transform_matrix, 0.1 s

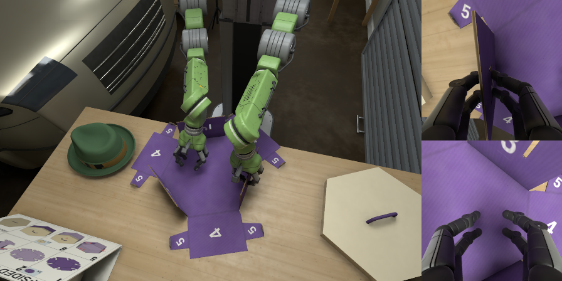R 645 -64 48, 31 -10 -94, 0 -99 10, 38, tips 19 -27 147, 18 27 147, -18 27 146, -18 -27 147. L 668 156 83, 2 14 -99, -19 -97 -14, 0, tips 18 3 145, 18 -9 146, -18 -6 145, -18 6 146. Base. Camera 1042 181 868, -52 -20 -83, -27 96 -6
right matrix: 0.950 -0.004 0.313 0.645 0.028 -0.995 -0.099 -0.064 0.312 0.103 -0.945 0.048; gripper: 0.038; thumb: 0.019 -0.027 0.147; index: 0.018 0.027 0.147; middle: -0.018 0.027 0.146; ring: -0.018 -0.027 0.147
left matrix: 0.982 -0.189 0.021 0.668 -0.190 -0.972 0.138 0.156 -0.005 -0.139 -0.990 0.083; gripper: 0.000; thumb: 0.018 0.003 0.145; index: 0.018 -0.009 0.146; middle: -0.018 -0.006 0.145; ring: -0.018 0.006 0.146
base: 0.000 0.000 0.000

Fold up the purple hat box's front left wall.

right matrix: 0.950 -0.004 0.313 0.645 0.028 -0.995 -0.099 -0.064 0.312 0.102 -0.945 0.048
left matrix: 0.978 -0.205 0.026 0.670 -0.206 -0.969 0.137 0.156 -0.003 -0.140 -0.990 0.084; thumb: 0.018 -0.027 0.122; index: 0.018 0.037 0.108; middle: -0.018 0.036 0.110; ring: -0.018 -0.038 0.108
